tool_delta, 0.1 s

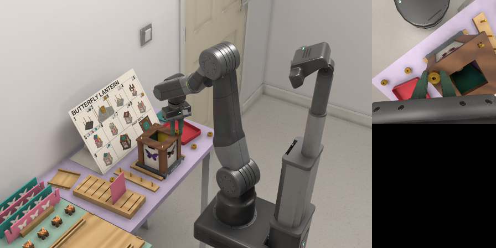R -31 1215 1615, 0 100 0, -89 0 -46, 24. Base. Camera 1378, 0 59 81, 100 -1 0

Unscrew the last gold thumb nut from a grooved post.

R500500499500500498515 B500500500
